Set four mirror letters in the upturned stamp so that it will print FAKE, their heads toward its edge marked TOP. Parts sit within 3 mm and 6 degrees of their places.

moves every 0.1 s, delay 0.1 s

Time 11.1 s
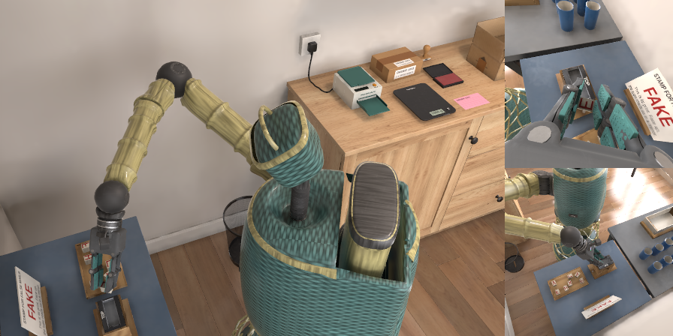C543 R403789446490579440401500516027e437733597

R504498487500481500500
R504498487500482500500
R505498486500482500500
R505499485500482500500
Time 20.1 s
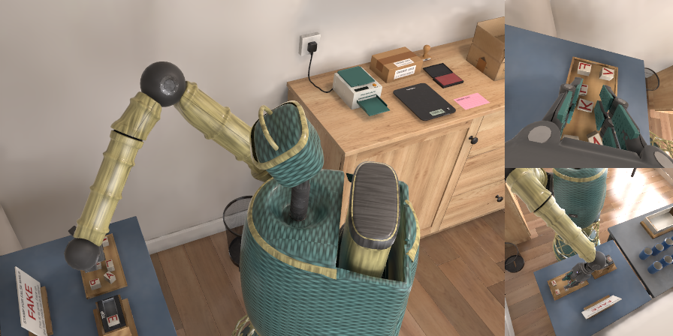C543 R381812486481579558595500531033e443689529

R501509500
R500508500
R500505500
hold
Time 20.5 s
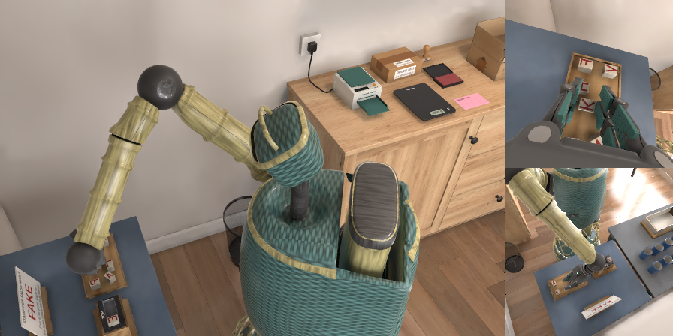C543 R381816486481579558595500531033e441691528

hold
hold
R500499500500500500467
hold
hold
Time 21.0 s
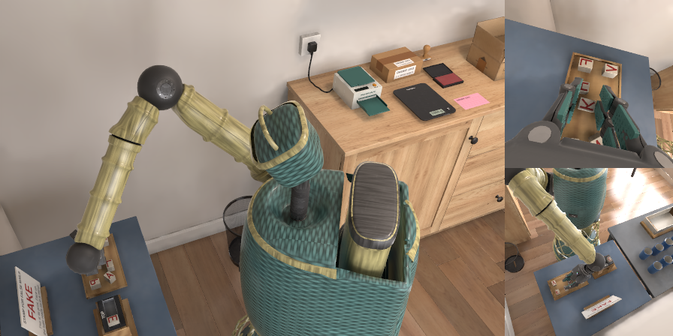C543 R381816486481579558595500532030e441691528

hold
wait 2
R500490500
R500479499500499500500
R502474496501493501500
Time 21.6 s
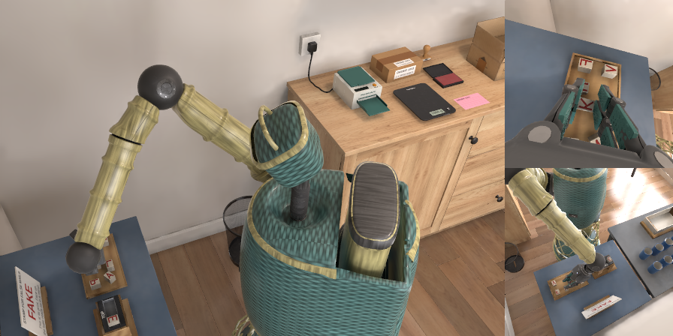C543 R381814486481579558595500532027e442690528

R503476494503487501500e515486504
R503481493504483502500
R502487493504482502500
R503490492503481502500
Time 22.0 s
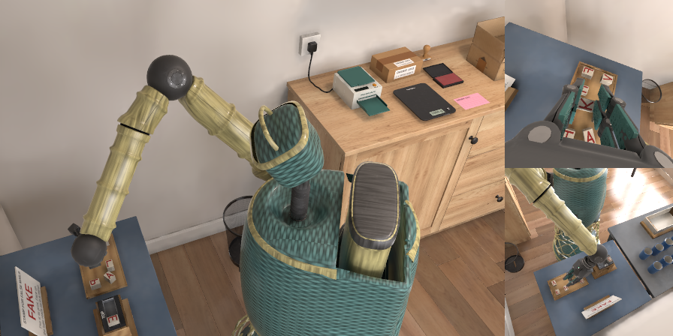C543 R382804484470577556588500547027e448684530

R504492491503481502500
R505492491503481503500
R505493490502481503500
R505493490502482503500
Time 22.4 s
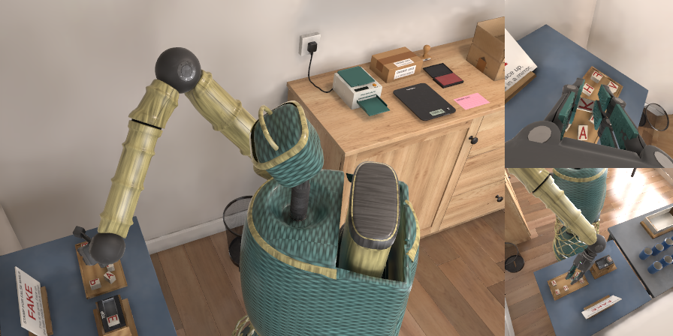C543 R384800480452573549571500571027e454679531

R505494491502482502500
R505495490501481502500
R505495489501481503500
R505495489501481503500
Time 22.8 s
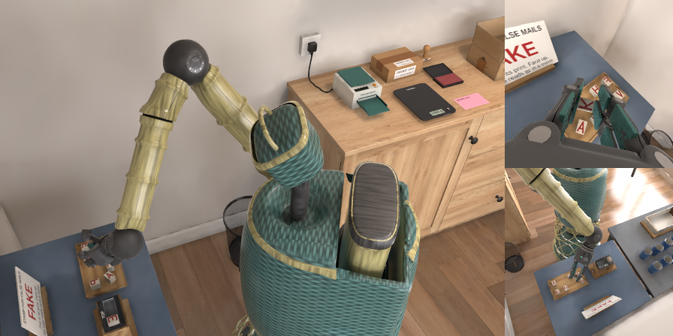C543 R386797476437569535548500588027e459675535

R506496489500481502500
R506496490500481502500
R505496490500481502500
R506497489500481502500
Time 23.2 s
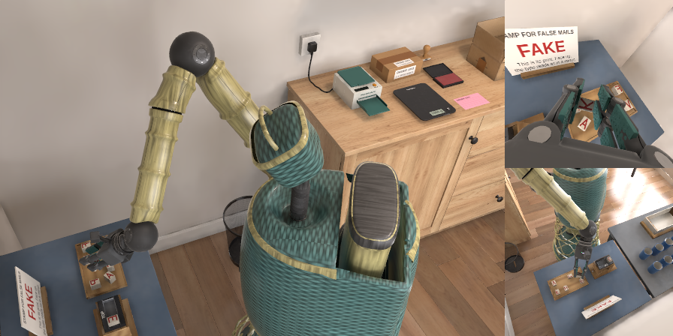C543 R388796471427566516521500598027e462674542

R506497490500481502500
R505497490499481502500
R505496490499481501500
R505497490500481500500
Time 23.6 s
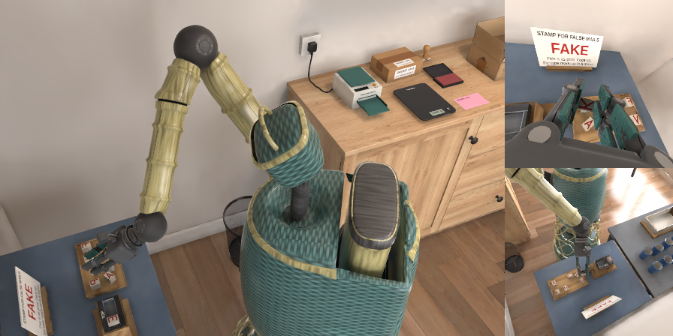C543 R391794466423564494492500600027e463675552

R506497489500481500500
R506497489499481500500e502508526
R505497490499481500500e502507525
R505496490500480500500
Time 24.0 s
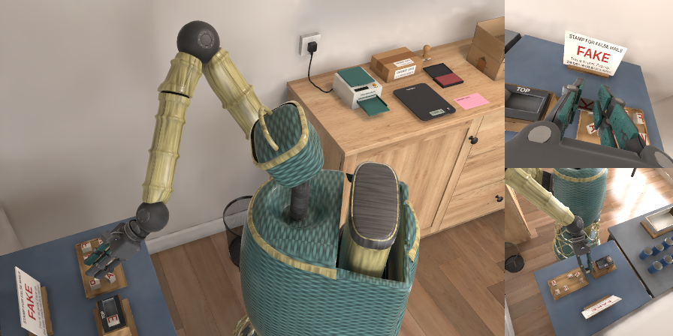C543 R393793461428564472464500593027e464678564

R505496489500480499500
R504497489500481499500
R505497489500481499500
R505497489501481499500
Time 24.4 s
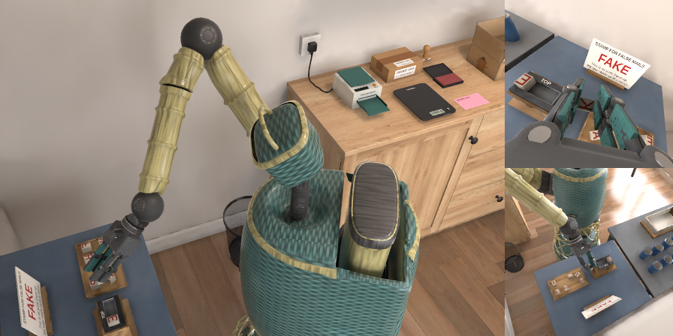C543 R396791457440564453438500578027e465680571

R505496489501481499500
R505496489501481498500
R505497489502481498500
R505497489502481498500
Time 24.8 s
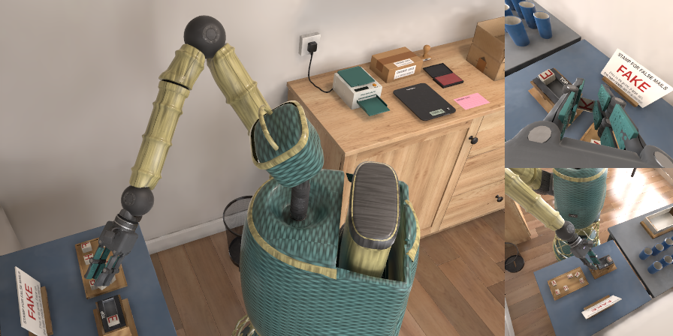C543 R398790452457566439418500557027e468678570

R505497488503481499500
R505497489503481499500
R505497489503482499500
R505497489503482499500
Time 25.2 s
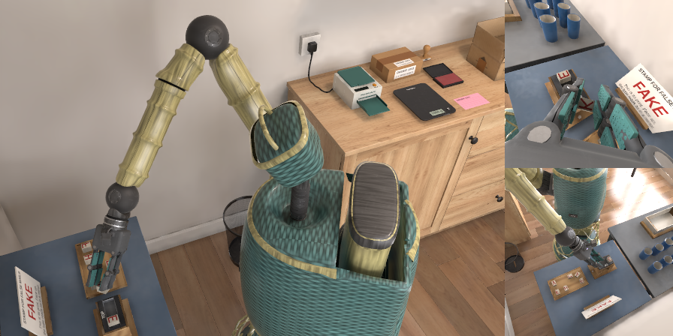C543 R400789447477570432405500531027e470672558

R505498488503481499500e493500481
R505498488503481499500e492501482
R505498489504481500500e492501482
R506498489504481500500e491501482
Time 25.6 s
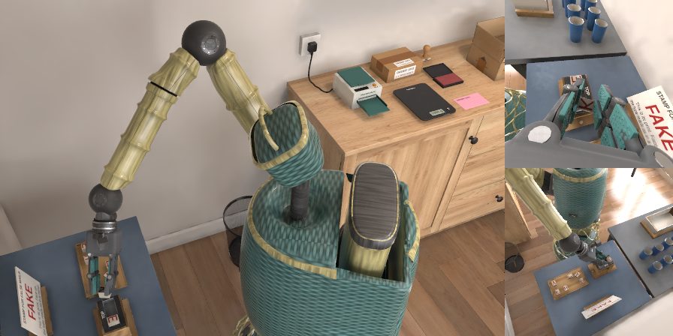C543 R402788442498573432400500503027e468671549

R506498488504482500500
R506499487503482501500
R507499486503483501500
R508503486503487501500
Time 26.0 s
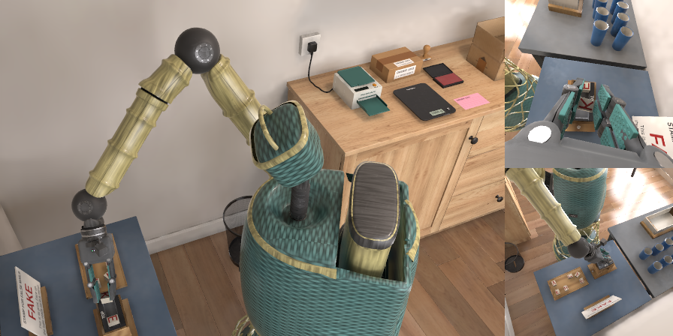C543 R405787437516577439403500475027e464672541

R508506486502491501500
R505505491
R501503497
hold
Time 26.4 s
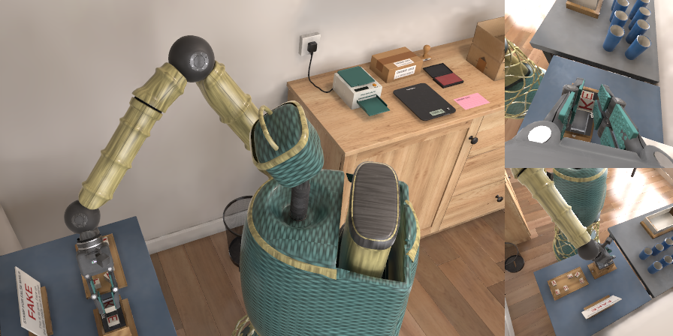C543 R408789431523580444408500461027e462673534

R500501500
hold
hold
hold
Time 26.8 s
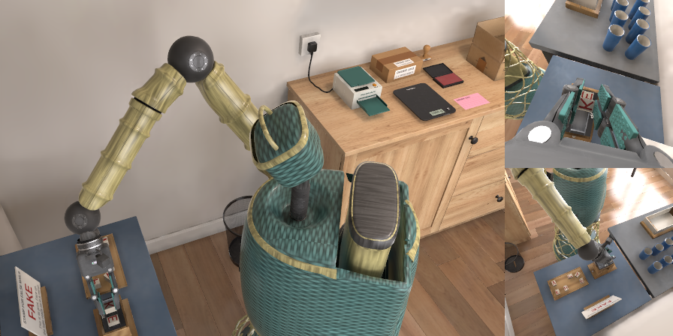C543 R408789431523579444408500461027e461673534

R500501499500499500500
R499503499
R499508499
R500512500
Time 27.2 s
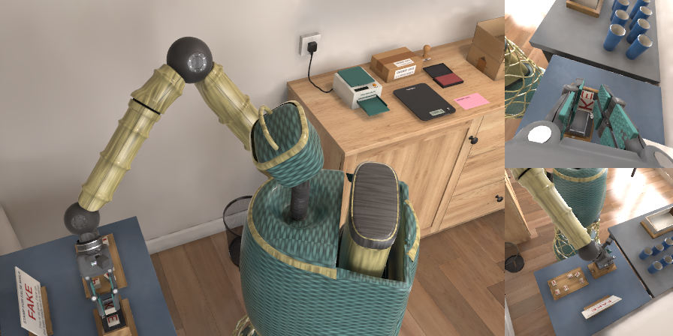C543 R408790431524579444408500461027e461674534

R500512500
R500510500
R500508499
R501507499
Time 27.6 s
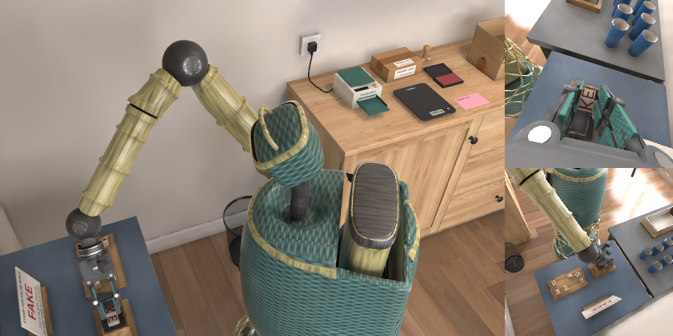C543 R408795431524579444408500461027e458676533

R501506499
R500505499
hold
hold
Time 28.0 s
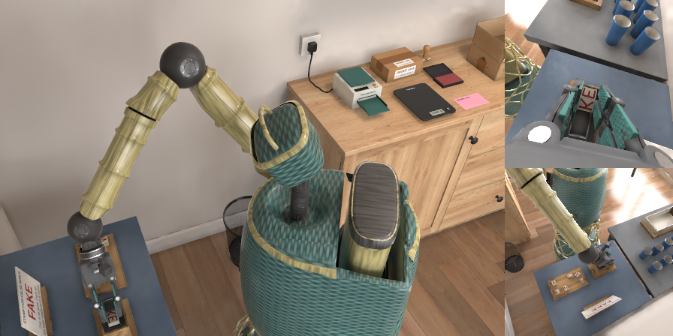C543 R408798431524579444408500461027e456677533

R500500500500500500510
hold
hold
hold
